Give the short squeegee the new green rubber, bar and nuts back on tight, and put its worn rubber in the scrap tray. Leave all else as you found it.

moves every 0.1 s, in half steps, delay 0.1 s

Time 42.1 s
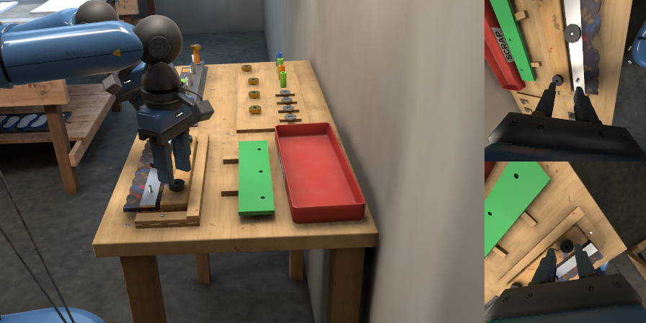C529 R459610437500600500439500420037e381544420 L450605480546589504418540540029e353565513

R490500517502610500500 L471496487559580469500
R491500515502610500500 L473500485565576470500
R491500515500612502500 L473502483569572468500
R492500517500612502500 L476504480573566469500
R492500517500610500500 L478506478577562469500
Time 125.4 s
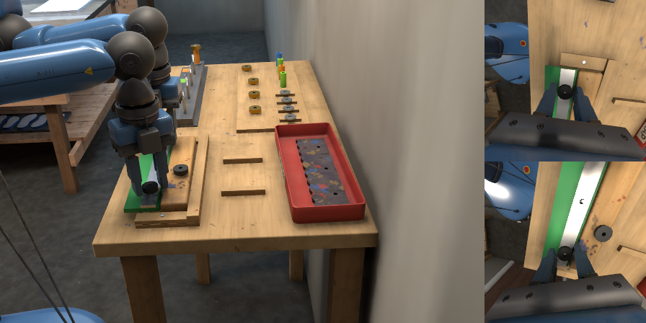C529 R449615434500600500582500557035e370552417 L448615479500600500600500506035e372564505

R500500500500386500500 L498500500500386500500
R500500500500386500500 L500500500500384500500
R500500500500386500500 L500500500498384500500
R500500500500386500500 L500500500498386500500
R498500500500386500500 L500500500500386500500
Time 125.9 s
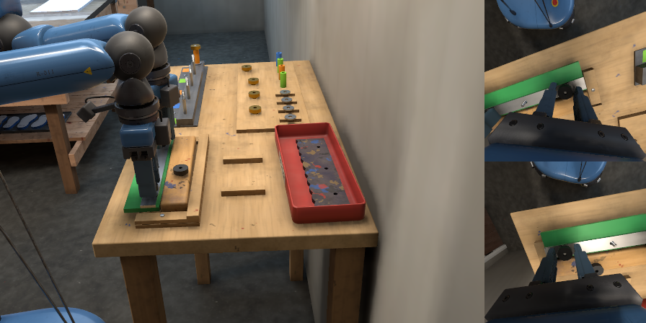C529 R448615434500600500487500599035e370552417 L447615479500600500539500592035e372564505

R498498500500384500500 L500500500500386500500
R500498500500386500500 L500500500500386500500
R500500500500386500500 L500498500500384500500
R500500500498386500500 L500498500500386500500
R500500500498384500500 L500500500498386498500
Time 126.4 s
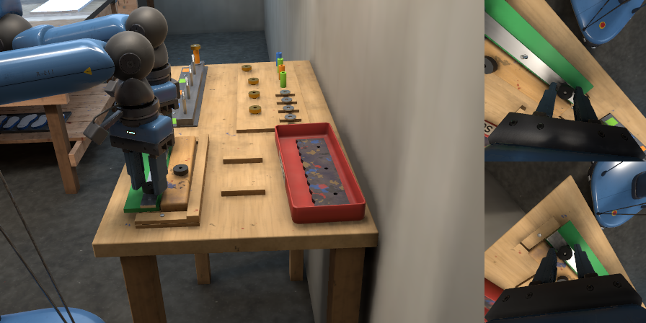C529 R448615434500600500406500533035e370552417 L447615479500600500435500576035e372564505

R500498500500386500500 L498500500498386498500
R498498500500386500500 L498500500500386500500
R498500500500384500500 L500500500500386500500
R500500500500388500500 L500500500500388500500
R500500500500400500500 L500500500500398500500
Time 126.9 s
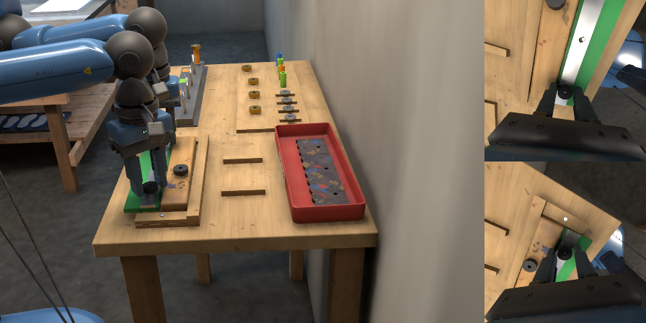C529 R448615434500600500429500430035e370552417 L447615479500600500403500477035e372564505

R500500500500416500465 L500500500500416500465
R500500500500450500500 L500498500498452500500
L498498500498484500500
hold
hold
